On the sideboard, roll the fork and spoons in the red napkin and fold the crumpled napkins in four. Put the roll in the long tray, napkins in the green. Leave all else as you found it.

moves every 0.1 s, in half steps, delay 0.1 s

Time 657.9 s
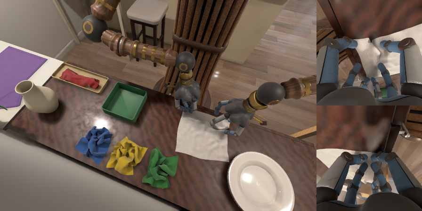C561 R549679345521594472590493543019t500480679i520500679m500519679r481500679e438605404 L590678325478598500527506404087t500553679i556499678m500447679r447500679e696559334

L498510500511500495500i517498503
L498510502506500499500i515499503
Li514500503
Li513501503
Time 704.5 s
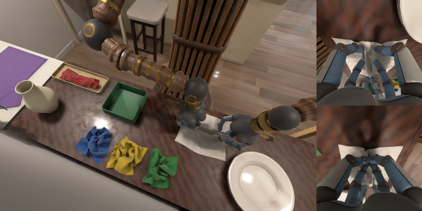C561 R545674322510599496590492542003t500489678i510499678m502511681r489498681e450593379 L588676307474596509539519410046t500533679i532500679m500468678r468500678e694561333

L500514502
L498510502
L498506502
hold
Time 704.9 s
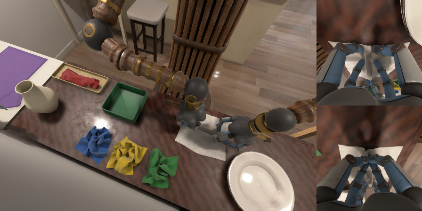C561 R545674322510599496590492542003t500489678i510499678m502511681r489498681e450593379 L588679307474596509539519410046t500533678i533500679m500468679r467500678e693563333

hold
Lt500501501
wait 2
R500496502 L499502504
R500490502500500498500 Lt500502501i501501500
R500484500 Li501501501
R502478500497500497500e493490495 L499502504502500500500t500502502
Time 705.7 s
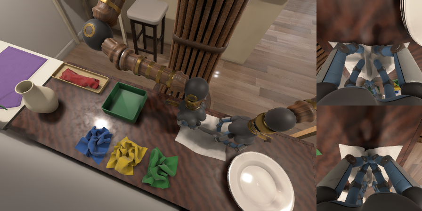C561 R546673322511599496590492542003t500489678i510499678m502511681r489498681e450593379 L588679307474596509539519410045t500532678i533500678m500468679r467500678e693563333

R504472501497500495500 Li501501501
R502468502499500494500 Lt500502502
R504466501499500494500 Lt500503501
R506466499499500494500
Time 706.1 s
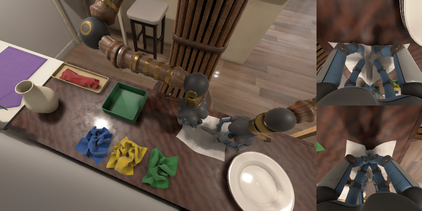C561 R547667321514599495590489542003t500489678i510499678m502511681r489498681e447591379 L588679307474596509540519410045t500532679i533500679m500468679r467500678e693563333

R508468498496500493500
R510468498496500493500 Lt500503501
R510468498498500492500
R512468497498500492500 Lt500504501
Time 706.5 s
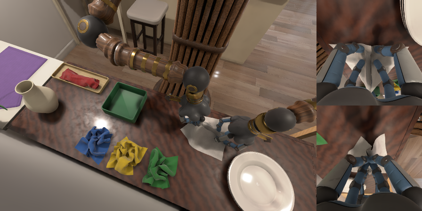C561 R549660321519598493589486543003t500488678i510499678m502511681r489498681e446590380 L588679307474596509540519410045t500532679i533501679m500468679r467500678e693563333

R514470497496500493500
R514472497496500493500
R512474497498500492500 Li501499500
R510480500499500494500
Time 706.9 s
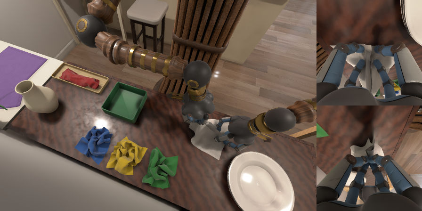C561 R552653319525597491588482543003t500488678i510499678m502511681r490499681e445590380 L588679307474596509539519410046t500533678i533501679m500468679r467500678e693563333

R506486501499500496500 Li502499500
R504490501
R500494502498500498500 Lt500504502
R498498502 Li501500501
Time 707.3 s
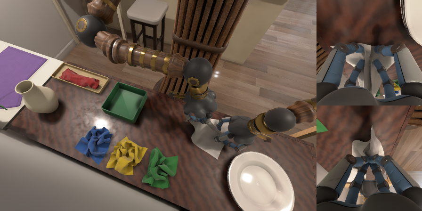C561 R554650319528596490588479543003t500489678i510499678m502511681r490499681e446590379 L588679307474596509539519410046t500533678i533500679m500468679r467500678e693563333

hold
hold
hold
hold
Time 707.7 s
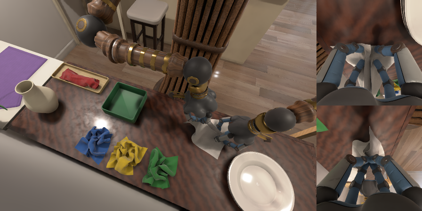C561 R554650319528595489588479543003t500489678i510499678m502511681r490499681e445590380 L588679307474596509540519410046t500533679i533500679m500468679r467500678e693563333

Lt500504502
hold
Li500500501
hold
Lt500504502
hold
Li501500500
hold
L498500502
L498498502500500498500
